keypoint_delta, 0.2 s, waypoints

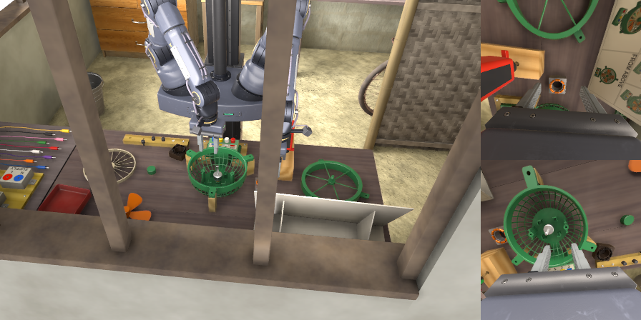R -96 941 1068, 0 100 0, -98 0 22, 41. L 134 955 1005, 0 100 0, -7 0 -100, 78. Base. Camera 1085, 1 68 73, 100 -1 0

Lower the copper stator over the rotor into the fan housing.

R460507534498499490504499509 L469529509500500501498499501 B500500500
